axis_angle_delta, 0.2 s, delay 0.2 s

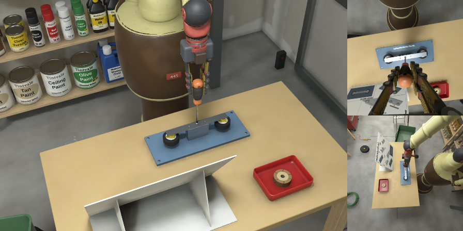R 472 7 245, 0 0 -100, 3 100 0, 30. Base. Camera 1492 -328 1166, -70 17 -70, 28 96 -4

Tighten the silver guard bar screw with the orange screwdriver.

position: -0.2 -0.1 -0.4; rotation: 0.01 0.00 -1.00 54.6; gripper: 2.1
base: 0.0 0.0 0.0
